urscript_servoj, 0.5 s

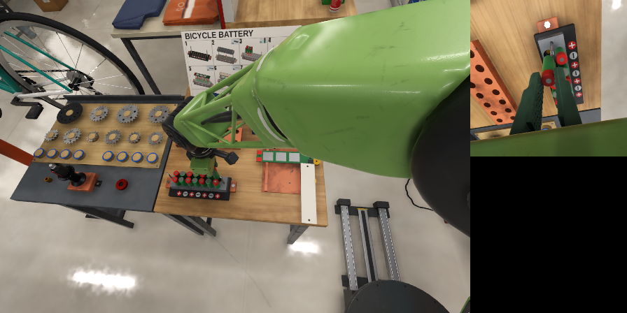R joints -9 40 93 -1 47 -31, 895 129 119, 0 -1 -100, -64 77 -1, 17. Torso joints 560. Camera 595 225 727, 41 -25 -88, -69 -71 -12
servoj([-0.1553, 0.6936, 1.6297, -0.0097, 0.8166, -0.5336])
rq_move(213)
set_torso([0.560])

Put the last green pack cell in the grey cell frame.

servoj([-0.1541, 0.7112, 1.6438, -0.0065, 0.7837, -0.5374])
rq_move(230)
